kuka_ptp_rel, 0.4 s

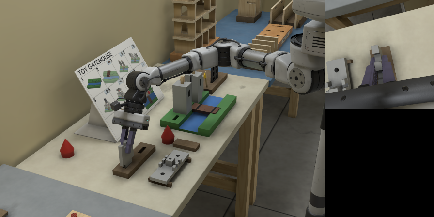R joints 22 85 -93 97 -81 61 -29, 688 348 84, -9 48 -87, 98 19 0, 11. Torso joints 666. Base. Camera -174 1211 839, 56 -69 -45, -79 -62 -4

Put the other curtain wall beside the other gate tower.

PTP_REL {A1 4.76, A2 4.17, A3 1.82, A4 5.48, A5 -0.82, A6 -0.64, A7 10.98}
GRIP(0.4)
